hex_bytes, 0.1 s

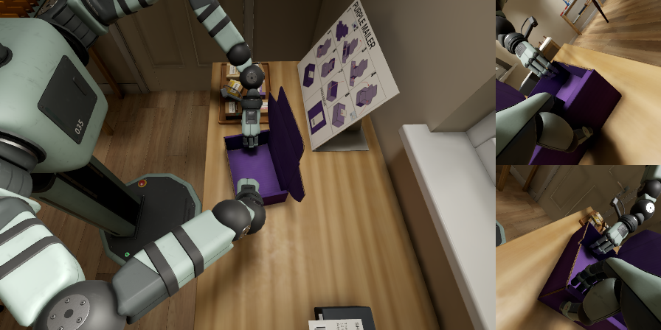R -10 636 236, 1 100 1, 2 -1 100, 25, tips 12 21 104, 17 60 106, 3 58 105, -10 58 102. L -3 665 449, -1 100 -5, -2 5 100, 3, tips 15 -33 103, 16 -49 105, 3 -48 103, -10 -47 100. Base. Camera 1476, 0 88 48, 100 0 0

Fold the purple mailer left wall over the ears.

80782275E800800800AAF800800800800800800800800800800800800800800800800800800FFF800800800800800800800800800800800800800800800
